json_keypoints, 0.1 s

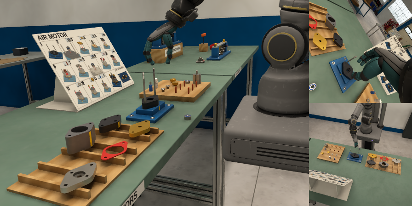R 411 -24 168, -1 -1 -100, 91 41 -1, 33, tips 12 16 104, 18 62 105, 3 62 105. Base. Camera 50 783 306, 41 -86 -29, -91 -42 -5
{"arm": {"points": [412.6, -23.2, 288.0, 386.9, -35.2, 168.4, 435.4, -13.5, 167.7], "thumb": [12.2, 16.2, 104.5], "index": [17.7, 61.9, 105.0], "middle": [3.3, 61.9, 105.2]}, "base": [0.0, 0.0, 0.000]}

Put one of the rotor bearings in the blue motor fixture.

{"arm": {"points": [373.5, -18.3, 280.9, 355.4, -39.1, 161.1, 390.3, 1.2, 160.7], "thumb": [12.4, 16.0, 104.4], "index": [17.6, 62.6, 105.5], "middle": [3.4, 61.7, 105.1]}}
